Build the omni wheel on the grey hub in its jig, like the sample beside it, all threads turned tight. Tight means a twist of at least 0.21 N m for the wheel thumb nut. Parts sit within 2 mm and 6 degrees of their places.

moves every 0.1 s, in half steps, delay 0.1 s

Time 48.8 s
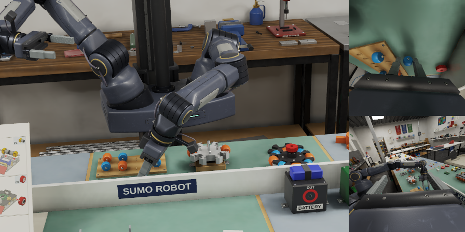C521 R416595637596507472471510405110e383561723 L469677588455589513472500404035e537621646

hold
L507488501
L511476500
L517466497
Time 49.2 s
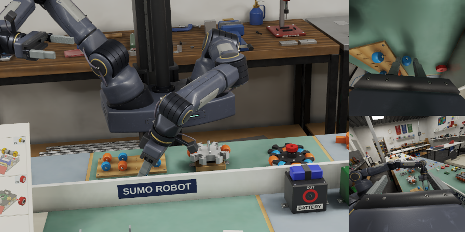C521 R416595637596507472471510405110e383561723 L469676588455589513472500404035e538620646

L518464499496502499500
L516466499480510486500
L510472501459522470497
L506480503444534460500
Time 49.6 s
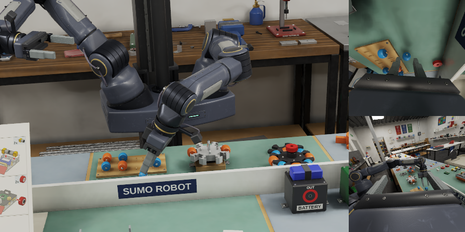C521 R416595637596507472471510405110e383561723 L472670587459591510469496405035e540615647

L506486503435542454500
L504488501434548456500
L503488500435552457497
L501490501440556459500
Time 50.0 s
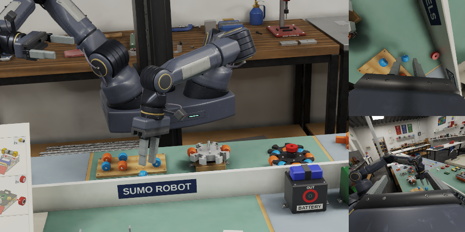C521 R416595637596507472471510405110e383561723 L473666587488595471435470430029e543598651

L497490503444560460497
L494494503452562463500
L491496503456566461497e504478510
L490502504462568462500e508488506
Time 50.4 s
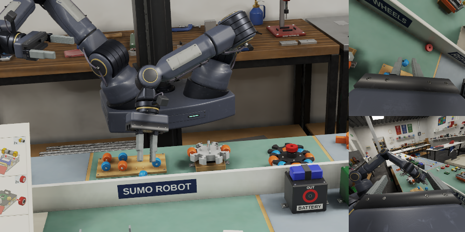C521 R416595637596507472471510405110e383561722 L472665587493580441406475477023e543590654

L489508506469568463500
L491516503478554472500
L493522499487536482500
L496518499496518490500
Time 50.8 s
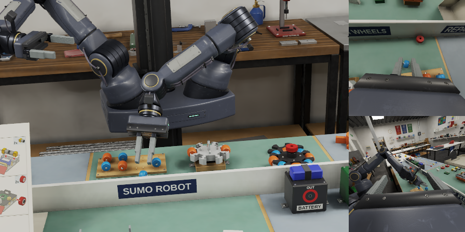C521 R416595637596507472471510405110e383561722 L470668588483570430402497522023e544590654

hold
L501500501
hold
hold
hold
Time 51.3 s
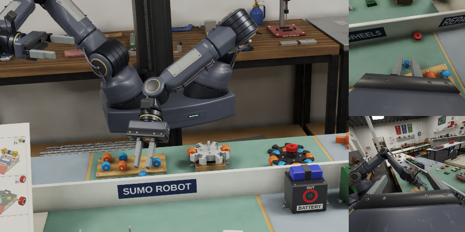C521 R416595637596507472471510405110e383561722 L469670587481570431403500526023e544590653

L503498506487506504500
L504498510479512507500
L504506507483510506500
L500512500
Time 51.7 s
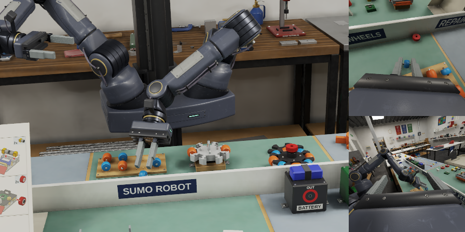C521 R416595637596507472471510405110e383561722 L470670588475562425405500531023e547592653

L497514497
L499512496500500500495
hold
L501504501
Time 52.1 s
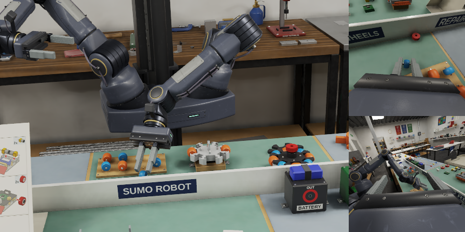C521 R416595637596507472471510405110e383561722 L469673587475562425405500532023e547595652

hold
hold
L501498501500500500495
hold
